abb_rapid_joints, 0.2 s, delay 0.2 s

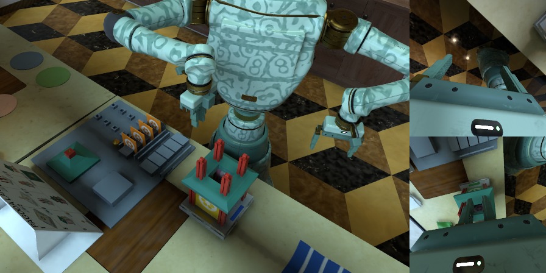R joints 105 36 -91 108 134 -111 43, 441 -133 325, 1 1 -100, -91 41 0, 21. L joints 78 72 -82 131 -132 105 -154, 348 296 218, -1 -1 -100, 0 -100 1, 110. Torso joints 358. Base. Camera 1108 13 1009, -66 -12 -74, -23 97 5
T_ROB_R: MoveAbsJ [105.0,35.6,-90.9,107.8,134.3,-111.1,42.6], vmax, fine, tool0;
T_ROB_R: g_MoveTo 20.7;
T_ROB_L: MoveAbsJ [78.5,72.0,-81.6,131.2,-132.1,105.4,-154.3], vmax, fine, tool0;
T_ROB_L: g_MoveTo 110.0;
Set_torso [358.0];
Set_base [0.0,0.0,0.0];

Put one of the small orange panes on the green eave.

T_ROB_R: MoveAbsJ [97.9,51.1,-91.1,117.0,126.3,-108.7,35.0], vmax, fine, tool0;
T_ROB_L: MoveAbsJ [78.5,72.0,-81.7,131.2,-132.2,105.5,-154.3], vmax, fine, tool0;
Set_base [0.0,0.1,0.0];
